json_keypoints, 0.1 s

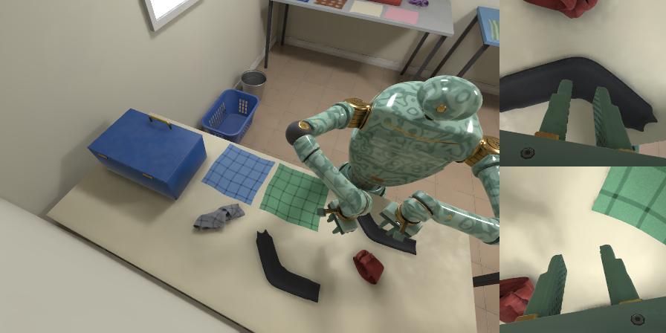R 533 -162 115, 0 -1 -100, -77 -64 0, 35. L 470 15 133, -1 -1 -100, -42 -91 1, 23. Base. Camera 946 -332 960, -51 -23 -83, -42 91 1
{"right": {"points": [532.5, -160.8, 235.2, 553.9, -144.0, 115.2, 511.8, -179.4, 115.3]}, "left": {"points": [471.4, 15.6, 253.1, 461.4, -4.4, 133.3, 479.2, 34.2, 132.9]}, "base": [0.0, 0.0, 0.000]}

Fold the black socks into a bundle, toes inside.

{"right": {"points": [533.3, -160.7, 234.6, 554.7, -144.0, 114.5, 512.6, -179.4, 114.7]}, "left": {"points": [472.3, 15.8, 252.5, 462.2, -4.3, 132.7, 480.0, 34.3, 132.3]}, "base": [-39.7, 4.0, -0.002]}
